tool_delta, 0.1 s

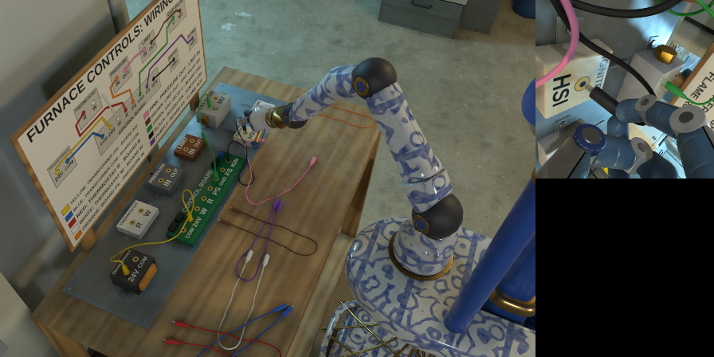R -67 1153 1177, -59 61 53, -45 -79 41, 13, tips 0 28 101, 7 -3 141, -7 -2 141. Base. Camera 2071, 1 77 63, 100 -1 0

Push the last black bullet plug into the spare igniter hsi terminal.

R499495504500500500501t500500501i486499492m514498492
